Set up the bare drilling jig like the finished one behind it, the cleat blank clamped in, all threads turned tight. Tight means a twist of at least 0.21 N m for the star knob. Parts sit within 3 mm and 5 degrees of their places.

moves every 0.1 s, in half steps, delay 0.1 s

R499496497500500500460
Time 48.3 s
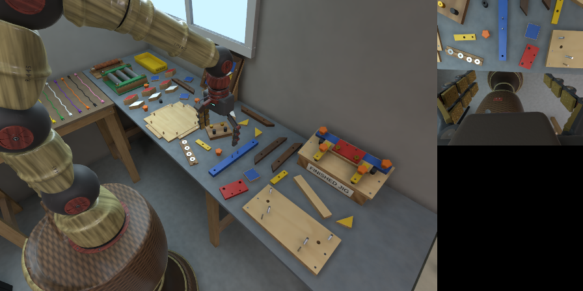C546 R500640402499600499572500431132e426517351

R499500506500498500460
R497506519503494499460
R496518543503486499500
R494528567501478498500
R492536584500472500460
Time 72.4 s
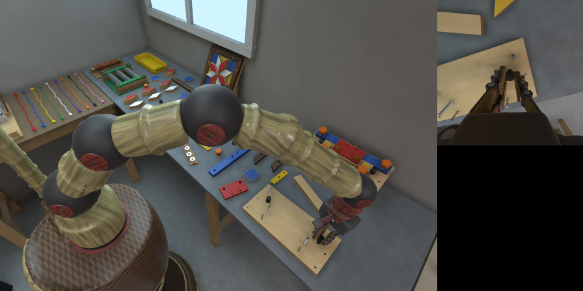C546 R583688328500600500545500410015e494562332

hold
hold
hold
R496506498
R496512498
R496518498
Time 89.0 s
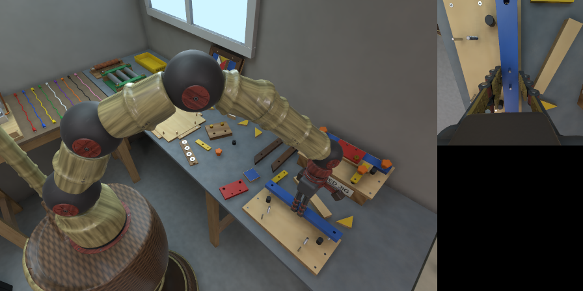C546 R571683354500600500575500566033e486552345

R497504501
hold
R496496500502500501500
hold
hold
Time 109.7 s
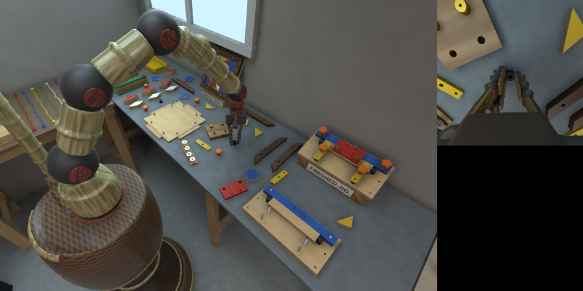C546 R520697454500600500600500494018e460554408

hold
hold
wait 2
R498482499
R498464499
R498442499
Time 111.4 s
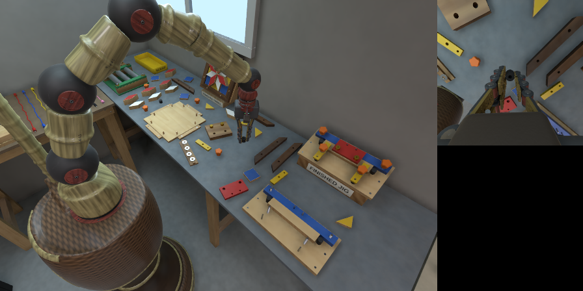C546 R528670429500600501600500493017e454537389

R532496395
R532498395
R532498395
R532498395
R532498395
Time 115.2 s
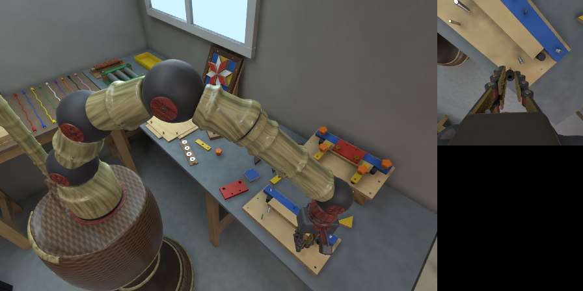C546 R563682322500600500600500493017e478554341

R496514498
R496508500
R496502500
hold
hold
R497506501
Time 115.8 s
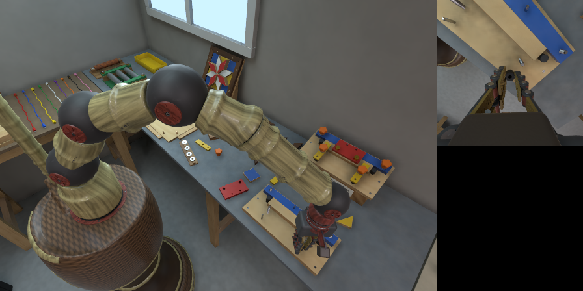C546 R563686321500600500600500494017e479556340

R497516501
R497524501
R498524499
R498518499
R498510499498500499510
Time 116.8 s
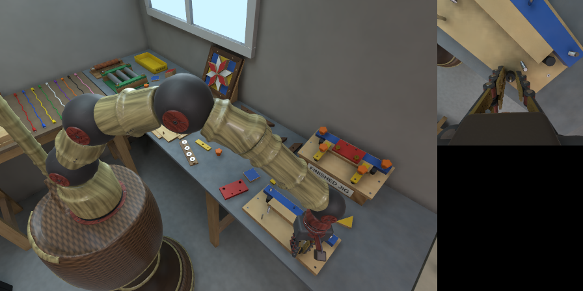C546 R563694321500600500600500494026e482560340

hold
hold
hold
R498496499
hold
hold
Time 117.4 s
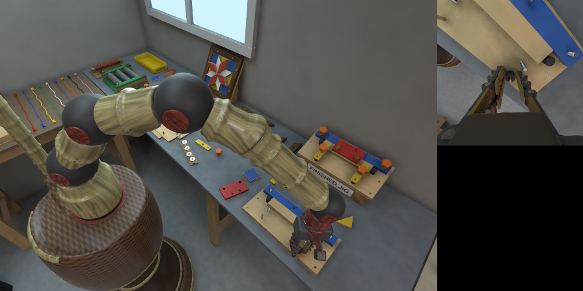C546 R563693322500600500600500494026e481560340

hold
R496480500
R497464501500500500504
R497442501
R494436503
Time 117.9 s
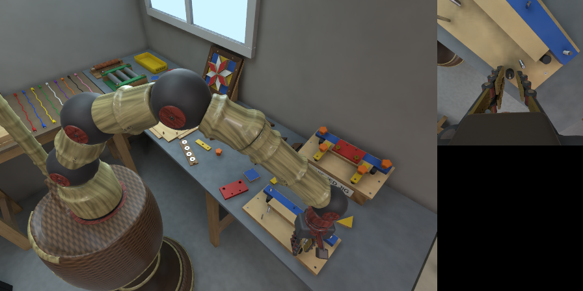C546 R563689322500600500600500494026e480558340

R487438516
R475456534
R460474558
R446486578
R437494589
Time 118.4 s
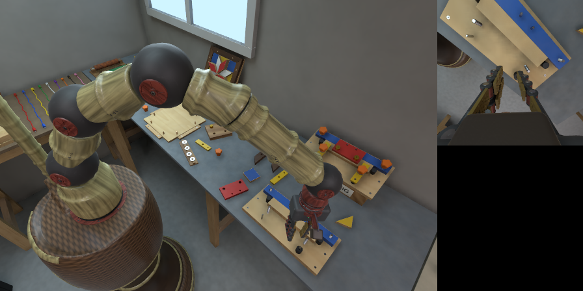C546 R557678331500600500600500494030e473549345

R436496593
R436496593
R436496593
R436496593
R436496593
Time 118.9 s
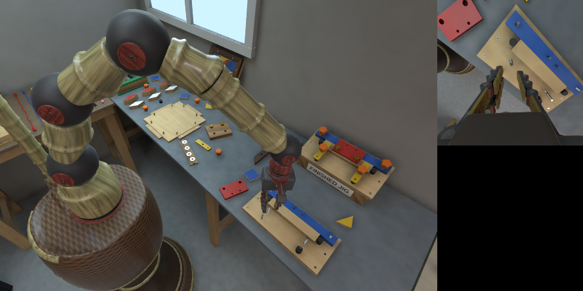C546 R541677355500600499600500494030e462540356

R436496591
R435498590
R436496593
R436496593
R437496594
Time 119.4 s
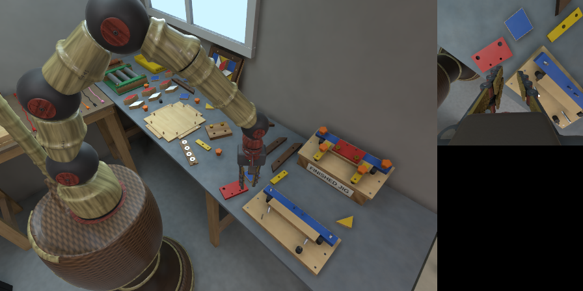C546 R526677378500600499600500493030e452534367

R437498594
R436496593
R436496593
R437496594504500500500
R436498593
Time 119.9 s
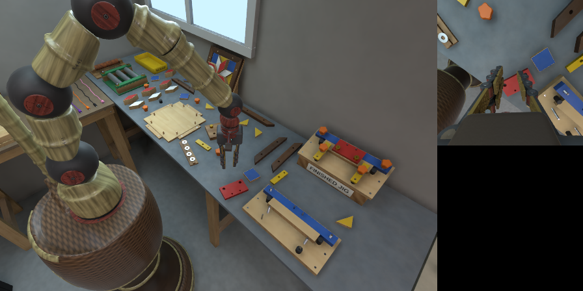C546 R508677405501600499600499494030e443531377

R436496593
R437496594
R437498594
R437498594
R438496592
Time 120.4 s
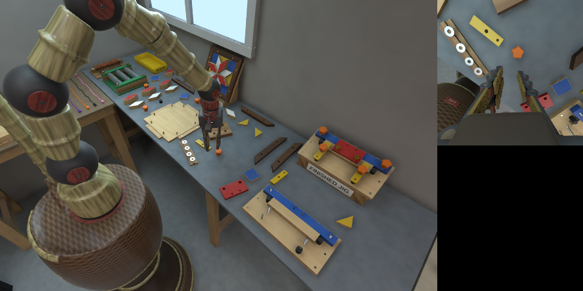C546 R491677430501600499600499493030e435530387

R438496592
R437498594
R437498594
R438496592
R438496592503500504500
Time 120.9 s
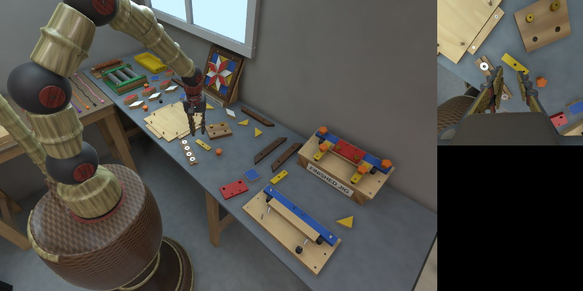C546 R475677454501600499600499494030e429531398

R438498592
R440498593
R440496593
R440496593
R438496592
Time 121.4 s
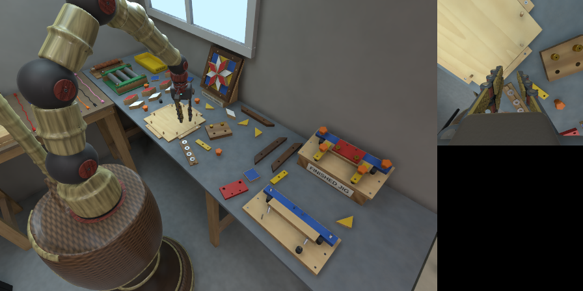C546 R458677479501600499600499493030e423535411

R438496592
R438496592
R438498592
R439498590
R439496590
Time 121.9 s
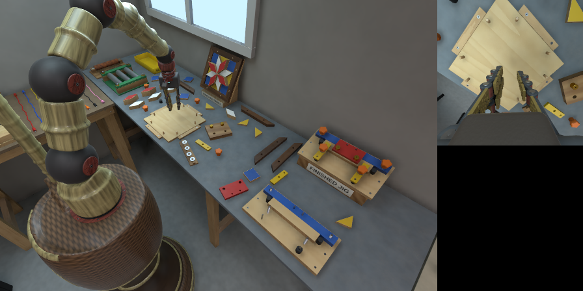C546 R442678504501600499600499493030e417542425

R439496590
R438496592
R439496590
R440498588
R442504585
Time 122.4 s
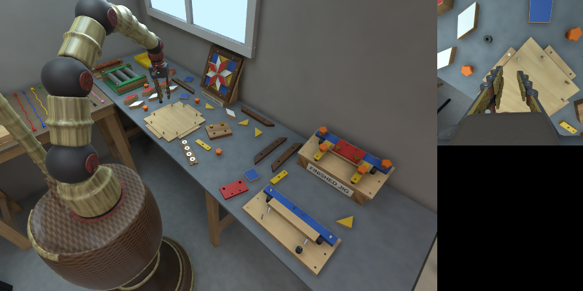C546 R426677529501600499600499493030e410552439

R445512579
R457524561
R470534541
R486532518
R495524504
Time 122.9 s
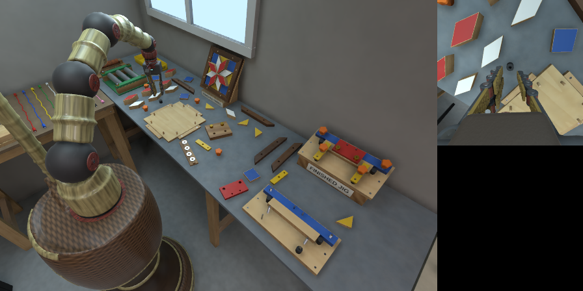C546 R414684547501600499600499493030e404566452

R501510498
hold
hold
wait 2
R503496495
R504496493
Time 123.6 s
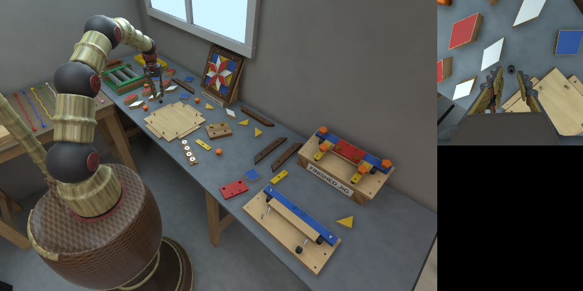C546 R414687547500600500600500493030e404569453

hold
R500496496
hold
hold
R501508498
R503522499
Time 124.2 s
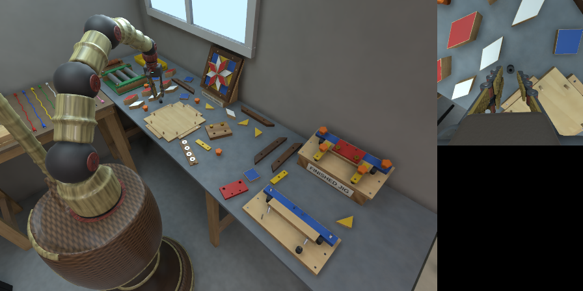C546 R414687546500600500600500493030e404568453

R504534497
R504536497
R502528496
R499516497
R499504497
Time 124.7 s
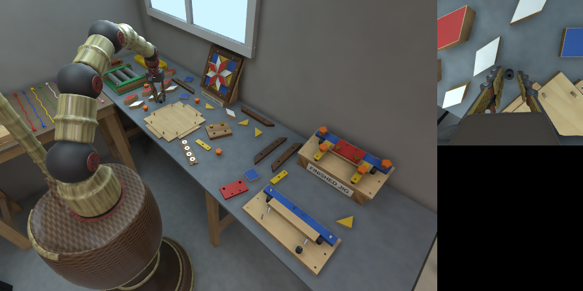C546 R415696547500600500600500493030e405573455

hold
hold
R501494498500500500481
R501496498
hold
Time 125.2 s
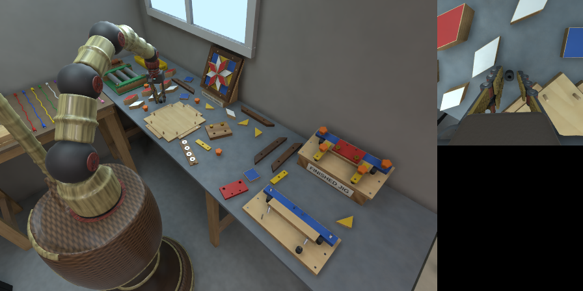C546 R415697547500600500600500493030e405574456

hold
hold
hold
hold
hold
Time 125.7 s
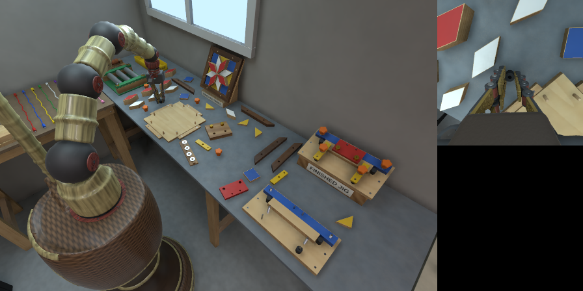C546 R415697547500600500600500493018e405574456

hold
hold
R500480496502500501490
R500462496
R500440496
R503428490
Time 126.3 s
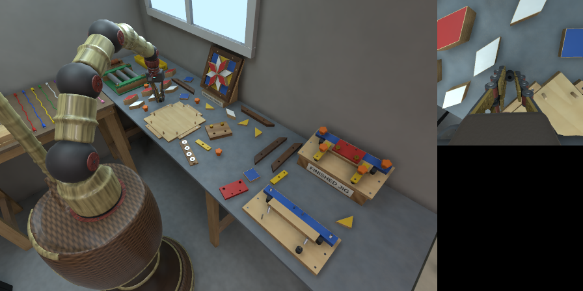C546 R415694547500600501600500493017e405572454

R512424477
R524434458
R539454435
R552470419
R557486408
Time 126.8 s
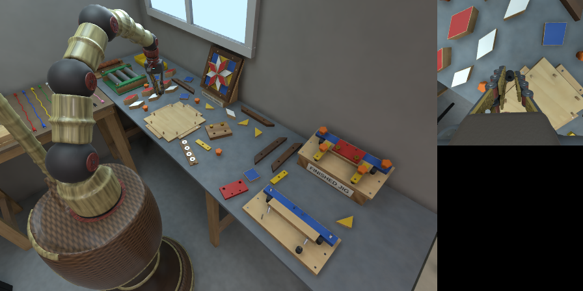C546 R420677539500600501600500493017e407558445

R558492406
R557496404
R560498403
R560498403
R559496405
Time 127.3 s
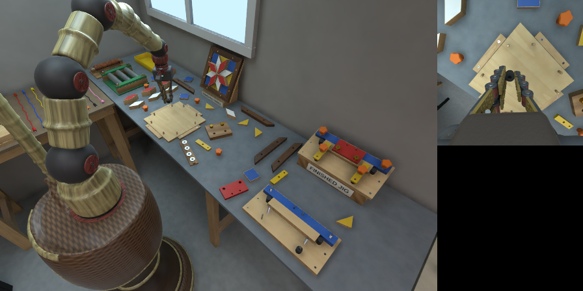C546 R435676514499600501600501494017e414545430

R559496405
R560496403
R560496403
R557496404
R559496405496500498500
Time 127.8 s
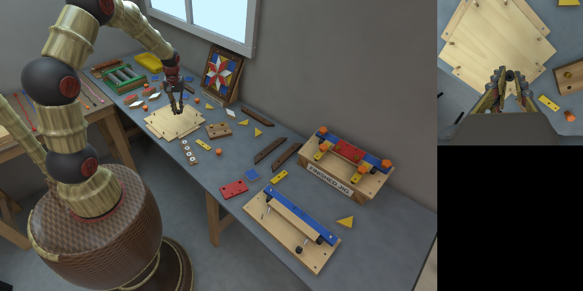C546 R451676489499600501600501494017e420537416

R559498405
R559496405
R560496403
R560496403
R560498403
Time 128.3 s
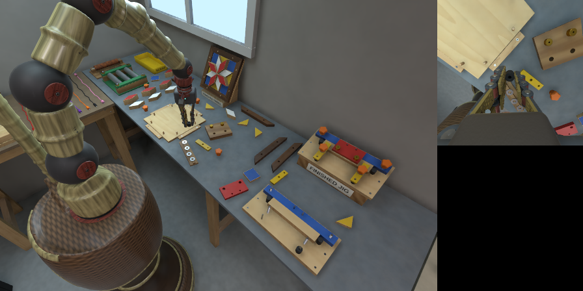C546 R466676464499600500600501494017e425532403

R562496404
R562496404499500497500
R560496403
R560498403
R560498403
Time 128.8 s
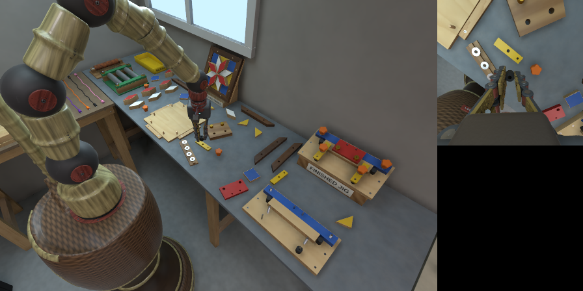C546 R481676441500600501600501494017e430529390

R562498404
R562496404
R561496405
R561496405
R562496404
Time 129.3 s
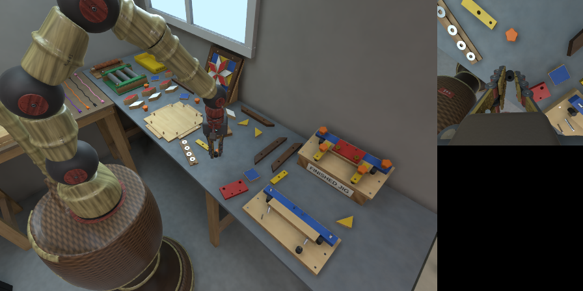C546 R498676413499600501600501494017e436529380

R560498403
R559498405
R559498405496500498500
R561496405
R561496405
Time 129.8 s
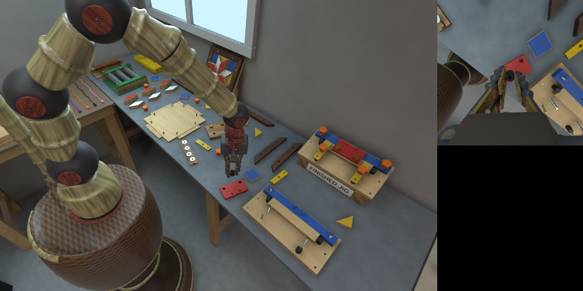C546 R514676388499600501600501494017e444531370

R559496405
R559496405
R558496406
R553498417
R546500429
